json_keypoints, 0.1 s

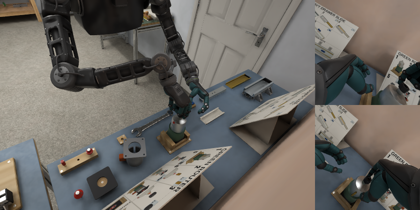R 585 2 189, 1 0 -100, 98 22 1, 33, tips 15 14 124, 15 81 126, 7 43 74, -10 40 66. L 590 114 153, 45 -76 -47, -86 -51 -1, 30, tips 15 -24 125, 21 -69 125, 4 -69 125, -12 -70 122. Camera 890 -379 695, -54 46 -71, 58 81 9
{"right": {"points": [583.4, 1.2, 309.2, 559.2, -4.0, 188.9, 610.6, 7.4, 189.6], "thumb": [15.1, 14.3, 124.5], "index": [15.1, 80.9, 125.7], "middle": [6.7, 43.2, 73.7], "ring": [-10.1, 40.2, 66.0]}, "left": {"points": [536.5, 205.7, 209.4, 568.8, 101.7, 153.1, 612.0, 126.9, 153.4], "thumb": [15.1, -24.1, 124.5], "index": [20.9, -69.2, 125.2], "middle": [4.1, -69.0, 125.4], "ring": [-12.4, -69.6, 121.7]}}

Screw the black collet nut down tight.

{"right": {"points": [578.9, -7.4, 308.6, 554.9, -12.5, 188.3, 605.6, -1.3, 188.9], "thumb": [15.2, 14.7, 124.5], "index": [15.1, 79.2, 125.7], "middle": [6.7, 43.2, 73.8], "ring": [-10.1, 40.2, 66.1]}, "left": {"points": [536.5, 205.9, 209.3, 568.9, 101.9, 153.1, 612.0, 127.1, 153.4], "thumb": [15.2, -24.1, 124.5], "index": [20.9, -68.9, 125.7], "middle": [4.1, -68.4, 124.9], "ring": [-12.4, -69.5, 121.7]}}
